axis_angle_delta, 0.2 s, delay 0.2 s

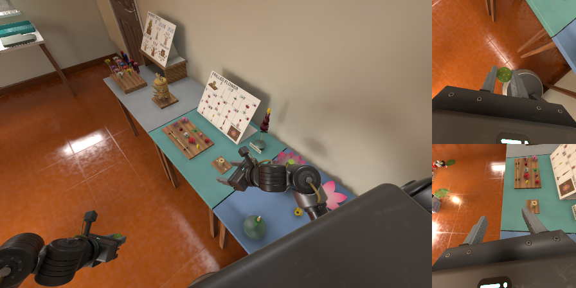R 448 -222 1028, 69 32 -65, 47 -88 6, 75. L 401 197 958, 36 -26 -90, -58 -82 1, 29. Base. Head -24 50. Camera 121 -31 1635, 59 -26 -77, -41 -91 0

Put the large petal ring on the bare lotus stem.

right position: -8.7 -3.3 -5.7; rotation: -0.29 0.90 -0.32 11.6
left position: 0.0 0.0 0.0; gripper: 0.0
base: 0.0 0.0 0.0
head: 0.1 0.1
